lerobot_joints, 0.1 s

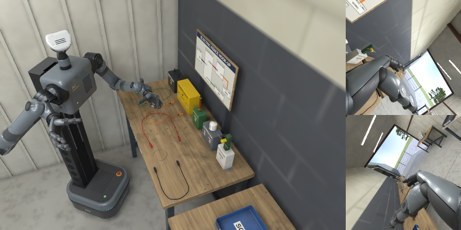R joints -27 64 69 138 -143 68 -35, 442 -463 1460, 99 6 14, 8 -98 -16, 96, tips 17 -13 122, 29 106 123, 6 107 125, -18 107 121. L joints 5 28 -15 127 72 -25 58, 541 37 1236, 5 -99 15, -99 -6 -8, 96, tips 17 13 122, 29 -106 124, 6 -107 125, -13 -40 67. Torso joints 782. Base. Camera 1094 -1032 2246, -26 69 -68, 94 35 -1
{"right_j1.pos": -26.9, "right_j2.pos": 63.6, "right_j3.pos": 68.6, "right_j4.pos": 138.0, "right_j5.pos": -142.6, "right_j6.pos": 67.6, "right_j7.pos": -35.0, "right_grip.pos": 100, "right_thumb_x.pos": 16.8, "right_thumb_y.pos": -12.7, "right_thumb_z.pos": 121.9, "right_index_x.pos": 29.1, "right_index_y.pos": 106.0, "right_index_z.pos": 123.5, "right_middle_x.pos": 5.6, "right_middle_y.pos": 107.0, "right_middle_z.pos": 124.6, "right_ring_x.pos": -18.0, "right_ring_y.pos": 106.8, "right_ring_z.pos": 121.1, "left_j1.pos": 4.6, "left_j2.pos": 27.9, "left_j3.pos": -15.4, "left_j4.pos": 127.5, "left_j5.pos": 72.1, "left_j6.pos": -24.5, "left_j7.pos": 57.8, "left_grip.pos": 100, "left_thumb_x.pos": 16.8, "left_thumb_y.pos": 13.0, "left_thumb_z.pos": 121.8, "left_index_x.pos": 29.1, "left_index_y.pos": -105.9, "left_index_z.pos": 123.5, "left_middle_x.pos": 5.6, "left_middle_y.pos": -106.9, "left_middle_z.pos": 124.6, "left_ring_x.pos": -13.1, "left_ring_y.pos": -40.2, "left_ring_z.pos": 67.1, "t1.pos": 782.3, "forward.pos": 0.0, "left.pos": 0.0, "turn_left.pos": 0.0}

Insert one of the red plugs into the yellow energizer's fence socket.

{"right_j1.pos": -26.9, "right_j2.pos": 63.5, "right_j3.pos": 68.6, "right_j4.pos": 138.0, "right_j5.pos": -142.5, "right_j6.pos": 67.6, "right_j7.pos": -35.0, "right_grip.pos": 100, "right_thumb_x.pos": 16.8, "right_thumb_y.pos": -12.7, "right_thumb_z.pos": 121.9, "right_index_x.pos": 29.1, "right_index_y.pos": 105.9, "right_index_z.pos": 123.5, "right_middle_x.pos": 5.6, "right_middle_y.pos": 107.0, "right_middle_z.pos": 124.6, "right_ring_x.pos": -18.0, "right_ring_y.pos": 106.8, "right_ring_z.pos": 121.1, "left_j1.pos": 4.5, "left_j2.pos": 27.9, "left_j3.pos": -15.4, "left_j4.pos": 128.1, "left_j5.pos": 66.8, "left_j6.pos": -26.5, "left_j7.pos": 60.5, "left_grip.pos": 100, "left_thumb_x.pos": 16.8, "left_thumb_y.pos": 7.5, "left_thumb_z.pos": 123.3, "left_index_x.pos": 28.6, "left_index_y.pos": -100.5, "left_index_z.pos": 124.5, "left_middle_x.pos": 5.6, "left_middle_y.pos": -100.9, "left_middle_z.pos": 124.6, "left_ring_x.pos": -12.9, "left_ring_y.pos": -39.8, "left_ring_z.pos": 67.2, "t1.pos": 782.3, "forward.pos": 0.0, "left.pos": 0.0, "turn_left.pos": 0.0}
